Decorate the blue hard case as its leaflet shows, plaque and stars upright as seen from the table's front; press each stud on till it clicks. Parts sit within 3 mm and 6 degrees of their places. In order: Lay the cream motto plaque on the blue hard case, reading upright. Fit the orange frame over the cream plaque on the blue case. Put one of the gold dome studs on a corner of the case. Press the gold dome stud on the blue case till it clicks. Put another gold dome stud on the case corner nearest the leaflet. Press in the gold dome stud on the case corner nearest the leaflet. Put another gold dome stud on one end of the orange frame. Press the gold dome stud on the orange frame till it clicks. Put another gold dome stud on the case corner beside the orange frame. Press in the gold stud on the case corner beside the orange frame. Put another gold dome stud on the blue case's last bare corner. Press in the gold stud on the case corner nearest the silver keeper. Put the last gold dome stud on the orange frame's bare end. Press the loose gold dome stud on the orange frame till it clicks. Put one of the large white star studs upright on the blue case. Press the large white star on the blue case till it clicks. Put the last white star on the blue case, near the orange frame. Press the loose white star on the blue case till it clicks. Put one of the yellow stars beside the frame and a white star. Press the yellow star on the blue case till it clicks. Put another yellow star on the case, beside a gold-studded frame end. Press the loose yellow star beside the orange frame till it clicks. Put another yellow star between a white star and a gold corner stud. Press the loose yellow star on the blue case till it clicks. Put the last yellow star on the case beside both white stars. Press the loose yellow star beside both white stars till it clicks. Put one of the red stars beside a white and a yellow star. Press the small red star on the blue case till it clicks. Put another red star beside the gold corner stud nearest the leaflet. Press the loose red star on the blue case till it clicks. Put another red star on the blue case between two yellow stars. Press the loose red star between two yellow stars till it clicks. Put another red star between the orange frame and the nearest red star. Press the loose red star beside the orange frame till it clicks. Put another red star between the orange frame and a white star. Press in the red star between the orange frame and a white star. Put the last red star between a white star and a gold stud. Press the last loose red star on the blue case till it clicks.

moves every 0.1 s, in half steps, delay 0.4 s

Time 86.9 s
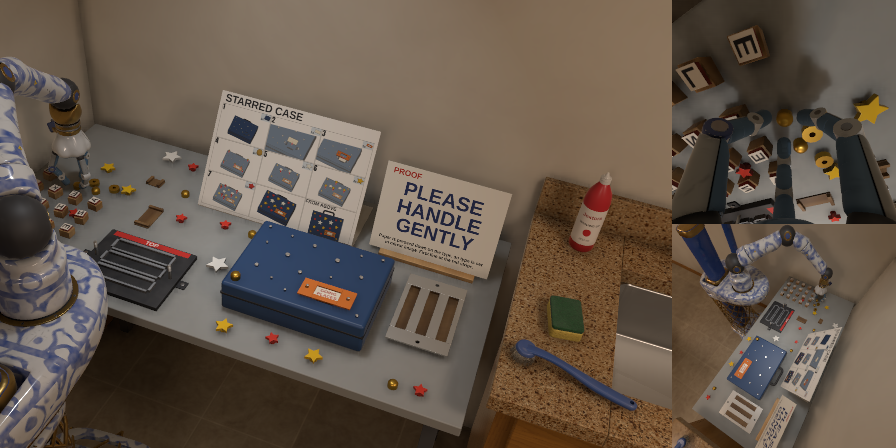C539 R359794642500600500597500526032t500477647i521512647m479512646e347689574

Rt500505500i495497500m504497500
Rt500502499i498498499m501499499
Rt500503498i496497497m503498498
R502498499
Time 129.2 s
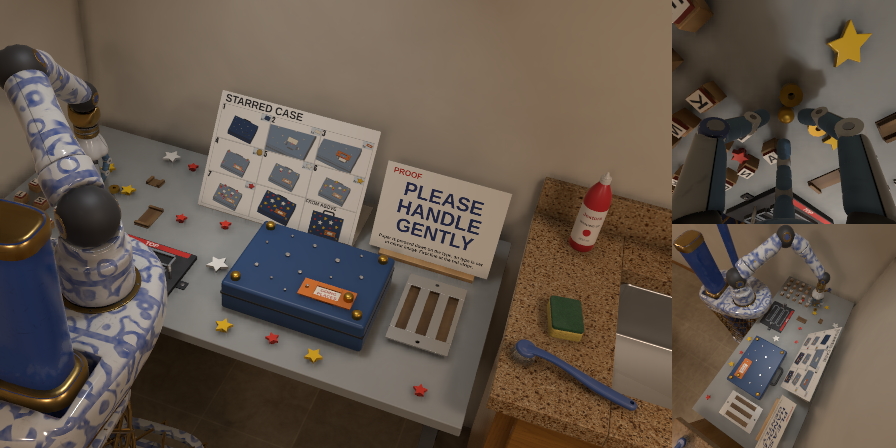C539 R371792637500600499600500500039t500473646i523513646m476514647e363679574

R502520506t500504500i496498500m505497500
R501516502t500504500i496498500m504498500
Rt500504500i496498500m504498500
Rt500504500i496498500m504498500
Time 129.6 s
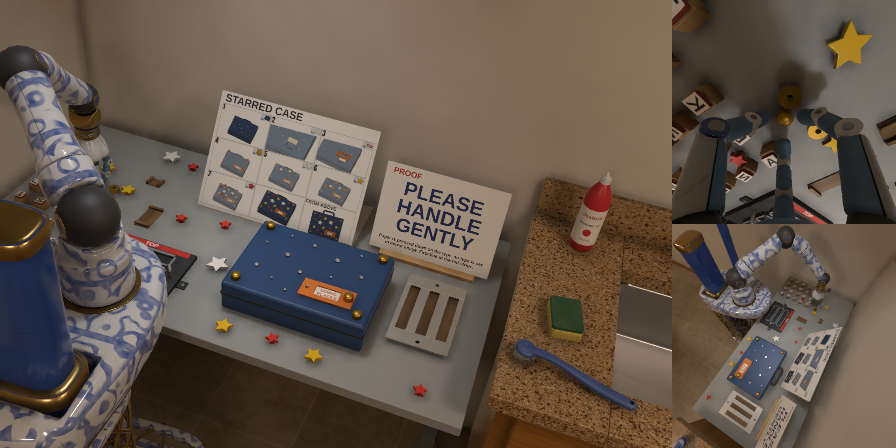C539 R371793638500600500600500500035t500475646i522512646m478513647e364680574

Rt500504500i496498500m504498500
Rt500504500i496498500m504498500
Rt500504500i496498500m504497500
Rt500501499i498499499m502499499
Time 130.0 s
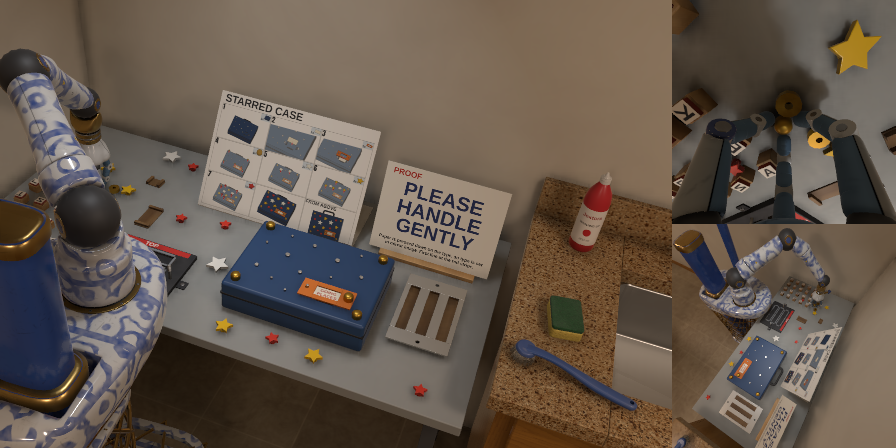C539 R371796639500600500600500500024t500480646i517510646m483510646e364682576

R502498499t500502499i497498498m504498498
R508480497
R517460492e501472484
R542454473m503498498
R569456452500502500500
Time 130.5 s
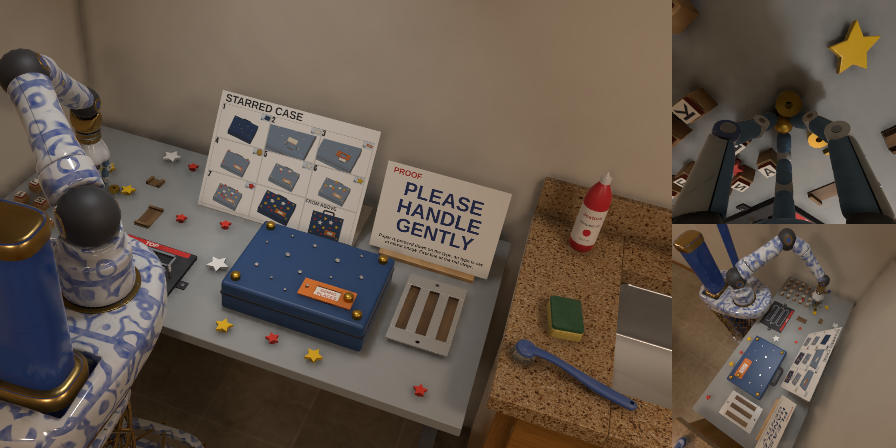C539 R371796639500600500600500500019t500482647i515509647m485509647e364682576

R591460438
R604464429499502498500
R608468423
R609470422499502498500
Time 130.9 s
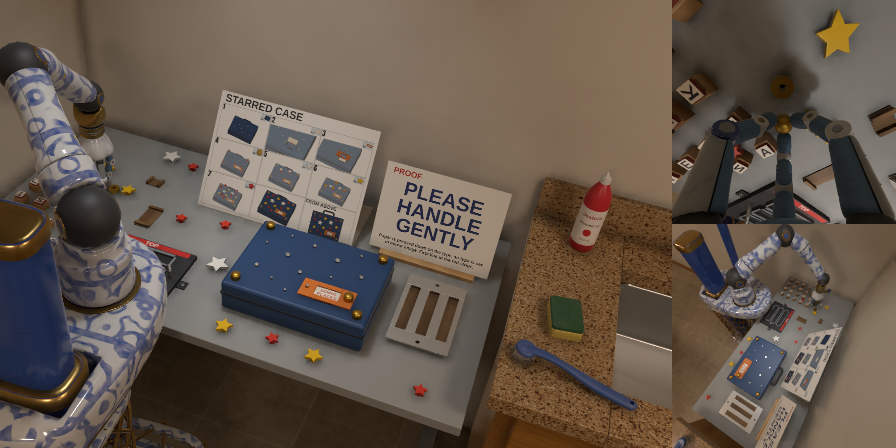C539 R376789636500600500600500500019t500482647i515508646m485509647e365676573

R610472424
R612474423497502500500
R612476423497502500500e557464479
R612478423499502498500
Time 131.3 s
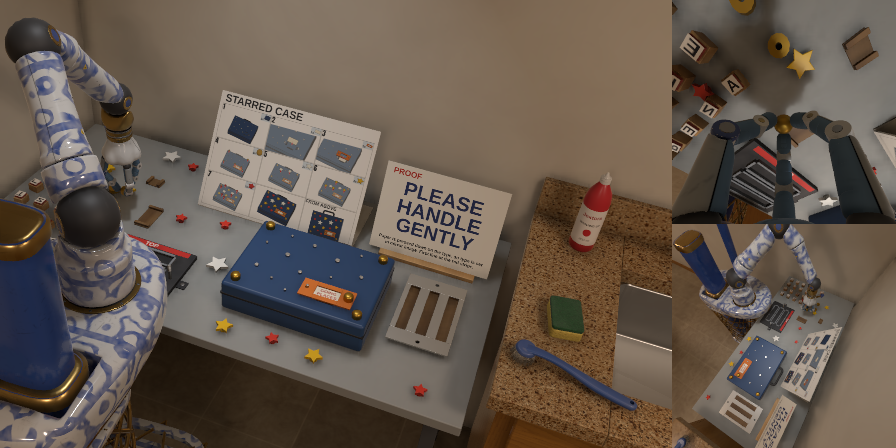C539 R398781620500600501600500499019t500482647i515508646m485508646e376660567

R612478423499504498500
R614478421
R612480423
R612480423498502497500
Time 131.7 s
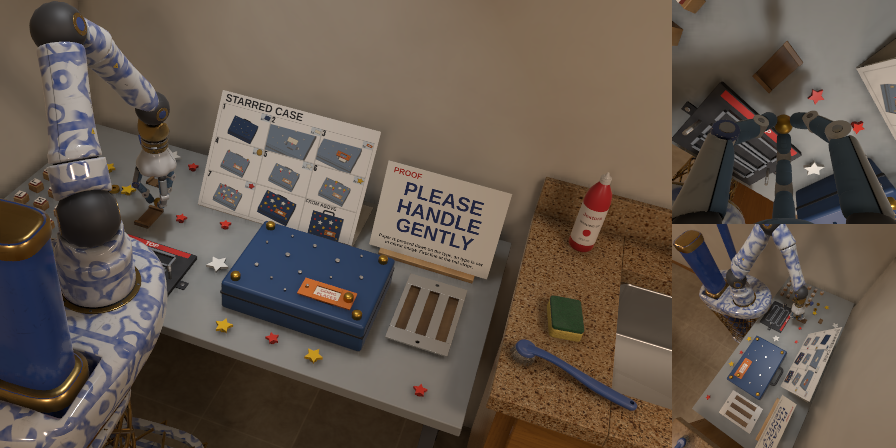C539 R422776603499600501600501497019t500482647i515508646m485508646e390650562

R614482421
R614482421499502498500
R614484421
R614486421497504500500e563510500
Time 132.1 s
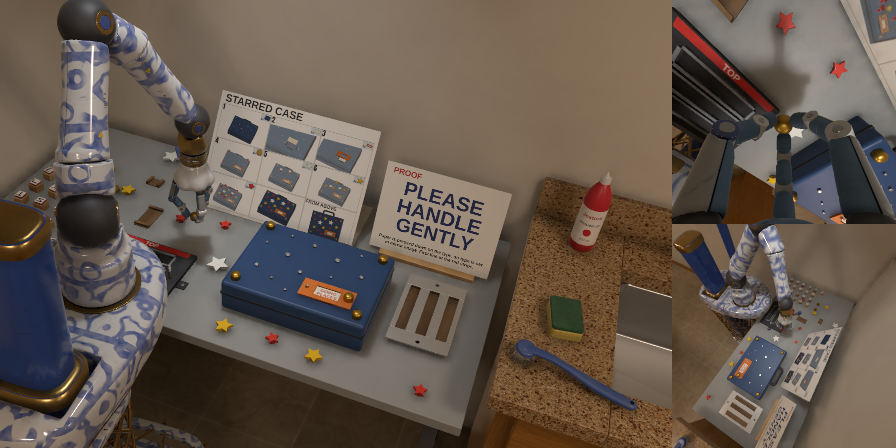C539 R446771586499600501600501496019t500482647i515508646m485508646e405644556

R612488423e564516504
R612490423499502498500e570518500
R610494424e575522496
R603500427e574528494
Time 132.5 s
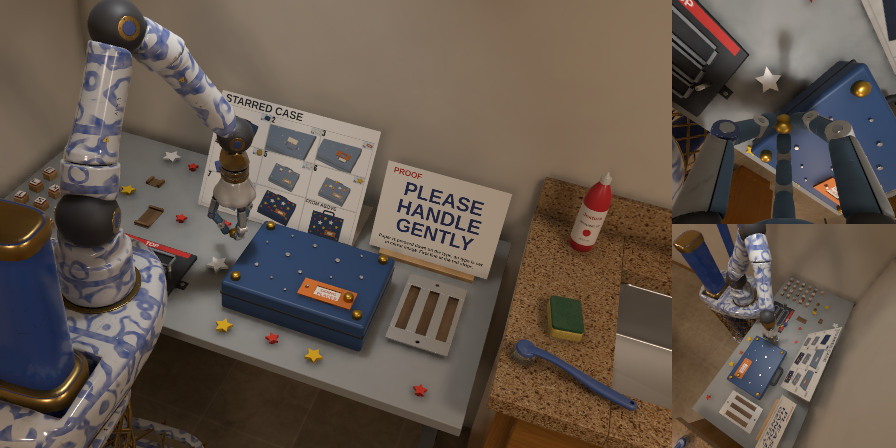C539 R470767568500600501600500494019t500482647i515508646m485508646e420643552

R585508440499502498500
R565516453
R539524473
R517528490
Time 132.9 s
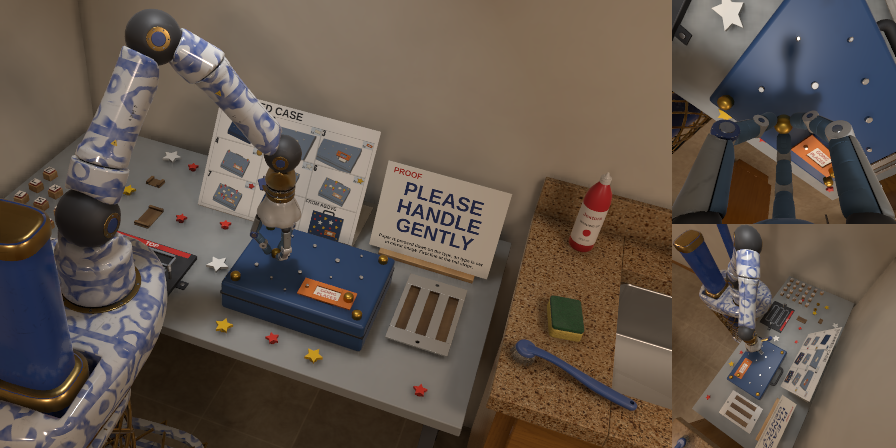C539 R494765551499600500600501493019t500482647i515508646m485508646e435647552

R505516496
R500504500502500499500
Rt500503498m502498499
hold
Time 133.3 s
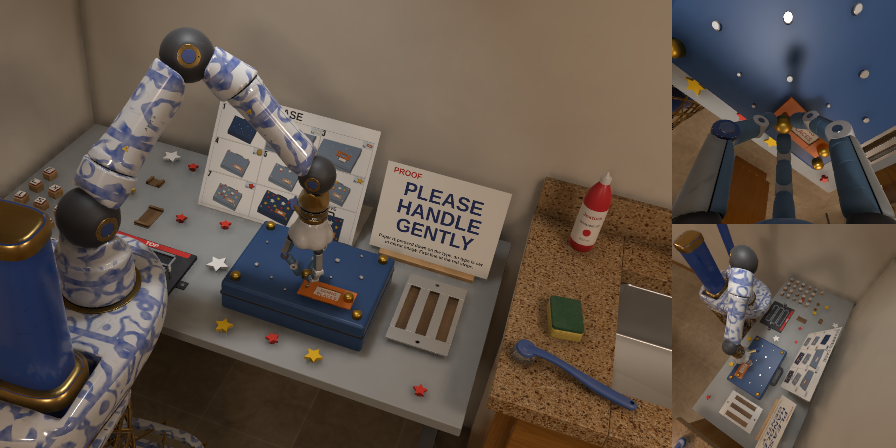C539 R509768540499600500600501492019t500482647i515508646m485508646e448653552

R500500500
R499504498
R497508500
R498510501
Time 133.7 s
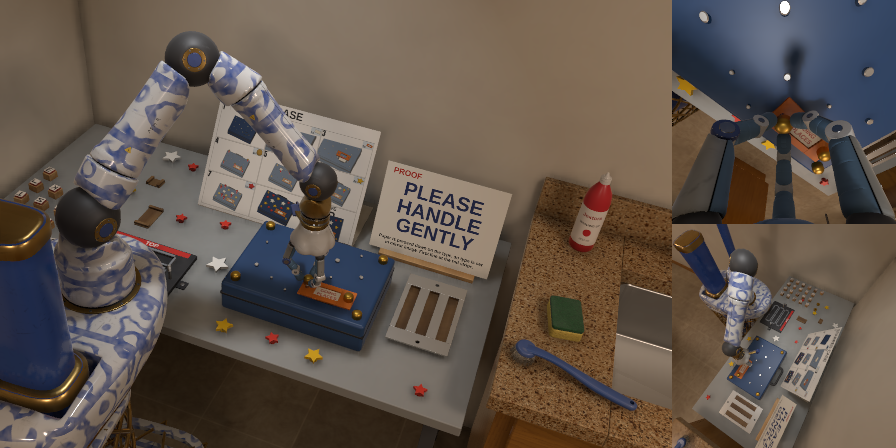C539 R510771540500600500600500492019t500482647i515508646m485508646e450654551

R500510500
R502508499
R500508500
hold
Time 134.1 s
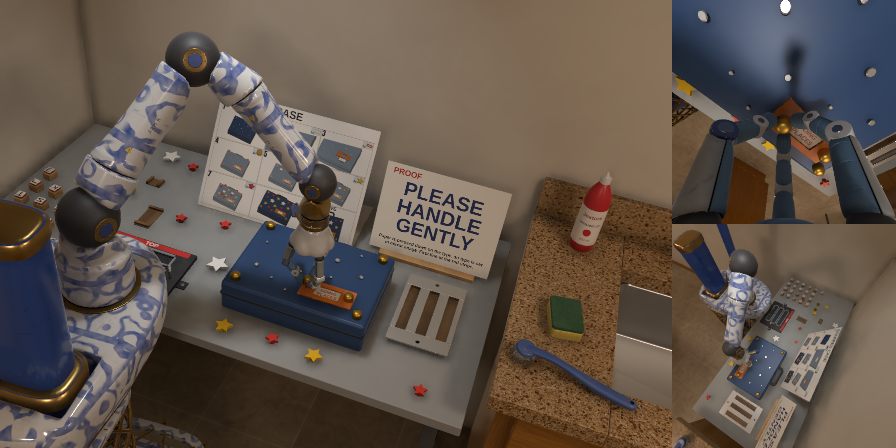C539 R510772540500600500600500492019t500482646i515508646m485508646e450655552

hold
hold
Rt500501500i499499500m501499500
Rt500499500i500499500m501500500
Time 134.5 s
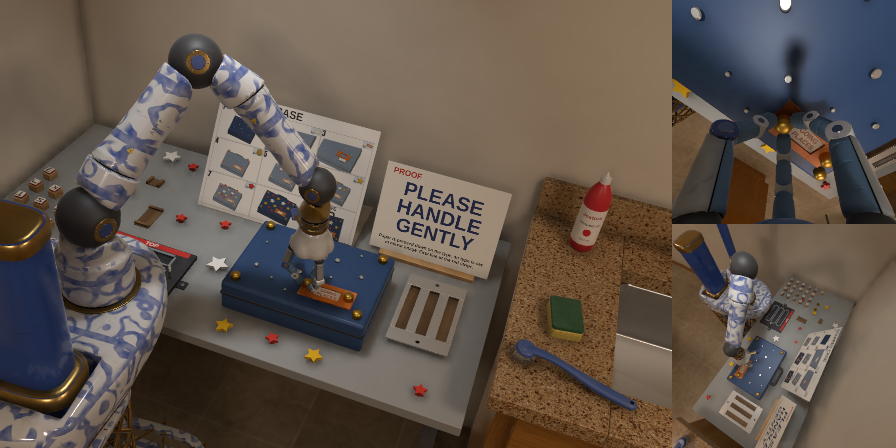C539 R510774540500600500600500492019t500482646i515508646m485508646e451656552

Ri501501500m499500500
Rt500498500i502501500m499501500
Rt500498500m498501500
Rt500497500i503502500m497502500
Ri504502500m496502500
Rt500498500i504502500m497502500
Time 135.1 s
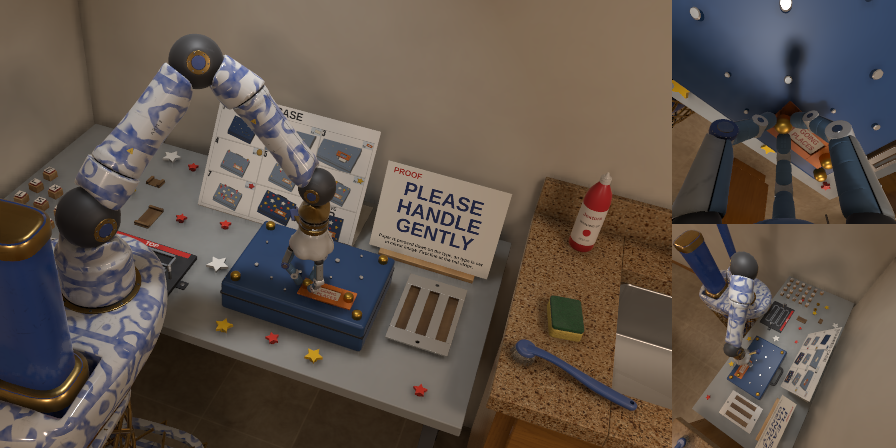C539 R510774540500600500600500492020t500481646i515509647m484509647e451656552

Rt500498500
hold
hold
hold
